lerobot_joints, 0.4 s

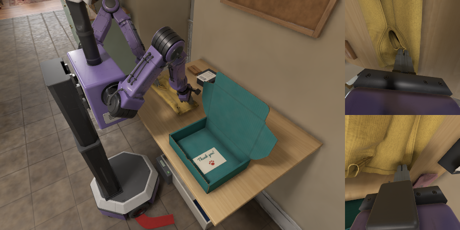R joints 145 11 21 126 -96 -28 -17, 485 -155 30, 46 0 -89, 69 64 35, 2. L joints 135 25 42 136 61 57 -14, 404 105 35, 39 -1 -92, -89 26 -38, 3. Torso joints 719. Base. Camera -69 -839 795, 37 60 -71, 85 -53 0
{"right_j1.pos": 145.1, "right_j2.pos": 10.5, "right_j3.pos": 21.2, "right_j4.pos": 126.1, "right_j5.pos": -96.4, "right_j6.pos": -28.1, "right_j7.pos": -16.5, "right_grip.pos": 2, "left_j1.pos": 135.1, "left_j2.pos": 25.5, "left_j3.pos": 41.7, "left_j4.pos": 135.9, "left_j5.pos": 60.6, "left_j6.pos": 57.4, "left_j7.pos": -13.7, "left_grip.pos": 3, "t1.pos": 719.2, "forward.pos": 0.0, "left.pos": 0.0, "turn_left.pos": 0.0}

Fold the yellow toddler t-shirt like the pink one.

{"right_j1.pos": 146.6, "right_j2.pos": 10.8, "right_j3.pos": 20.6, "right_j4.pos": 127.2, "right_j5.pos": -90.4, "right_j6.pos": -27.2, "right_j7.pos": -22.7, "right_grip.pos": 18, "left_j1.pos": 135.6, "left_j2.pos": 26.5, "left_j3.pos": 42.6, "left_j4.pos": 136.0, "left_j5.pos": 66.1, "left_j6.pos": 57.7, "left_j7.pos": -18.0, "left_grip.pos": 19, "t1.pos": 719.2, "forward.pos": 0.1, "left.pos": 0.0, "turn_left.pos": 0.0}
